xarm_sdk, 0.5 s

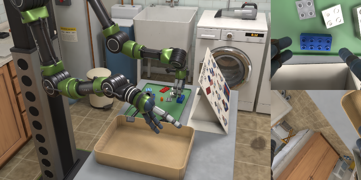R 677 -382 1058, 72 1 -69, -59 53 -60, 126, tips 0 -75 146, 12 74 147, -12 74 147. L 607 213 866, 0 0 -100, 10 100 0, 74, tips 0 46 145, 12 -45 146, -12 -45 146. Base. Camera 871 -1201 1676, -30 82 -49, 94 33 -3
right.set_servo_cartesian([676.9, -381.5, 1057.6, -139.0, 23.1, -113.2])
right.set_gripper_position(850)
right.move_thumb(0.0, -74.9, 145.6)
right.move_index(11.5, 73.7, 146.7)
right.move_middle(-11.5, 73.7, 146.7)
left.set_servo_cartesian([606.7, 212.7, 865.8, -179.8, -0.2, 174.3])
left.set_gripper_position(499)
left.move_thumb(0.0, 45.9, 145.2)
left.move_index(11.5, -45.3, 146.2)
left.move_middle(-11.5, -45.3, 146.2)
base.move(0.0, 0.0, 0.0)

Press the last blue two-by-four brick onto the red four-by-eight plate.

right.set_servo_cartesian([675.9, -381.4, 1058.2, -139.0, 23.1, -113.2])
right.move_thumb(0.0, -74.8, 145.6)
right.move_index(11.5, 73.6, 146.8)
right.move_middle(-11.5, 73.6, 146.8)
left.set_servo_cartesian([611.3, 213.0, 864.8, -179.9, 0.0, 176.7])
left.set_gripper_position(503)
left.move_thumb(0.0, 46.2, 145.2)
left.move_index(11.5, -45.7, 146.2)
left.move_middle(-11.5, -45.6, 146.3)
base.move(0.2, 0.1, 0.0)
